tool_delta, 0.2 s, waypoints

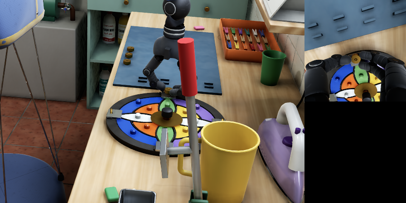R 92 658 1341, -1 100 1, 93 1 -37, 19, tips 0 -21 157, 15 20 160, -15 20 159. Base. Camera 1522, 3 46 89, 100 -7 0

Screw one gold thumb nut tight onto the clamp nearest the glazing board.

R500500500500500461501t500500500i500500500m500500500 B500500500
